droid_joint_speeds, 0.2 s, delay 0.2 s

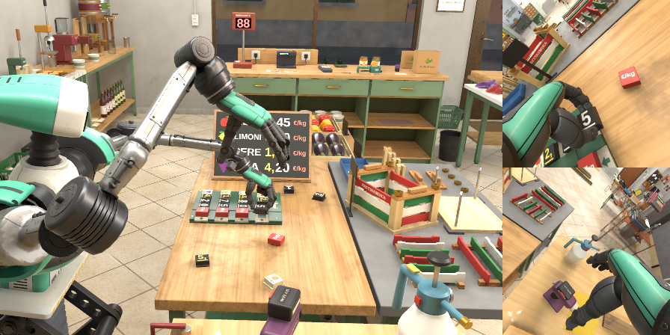R joints 123 36 -66 84 -101 106 -136, 515 -153 462, 0 0 -100, 100 0 0, 96, tips 15 -12 123, 21 106 124, 4 106 125, -13 107 122, -28 104 102. L joints 69 82 -67 92 83 -49 5, 540 461 78, 0 -1 -100, -100 8 0, 32, tips 15 -24 124, 24 -70 125, 7 -71 125, -10 -43 56, -22 -42 51. Torso joints 250. Base. Camera 524 -1048 775, -1 94 -35, 100 2 2

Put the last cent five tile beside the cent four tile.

[0.00, 0.00, 0.00, 0.00, 0.00, 0.00, 0.00, 0.00, 0.000, 0.000, 0.000, 0.000, 0.000, 0.000, 0.000, 0.000, 0.000, 0.000, 0.000, 0.000, 0.000, 0.000, 0.000, 0.04, -0.03, -0.10, -0.09, -0.02, 0.07, 0.01, 0.83, 0.000, 0.000, 0.000, 0.000, 0.000, 0.000, 0.000, 0.000, 0.000, 0.000, 0.000, 0.000, 0.000, 0.000, 0.000, 0.001, 0.000, 0.000, 0.00]
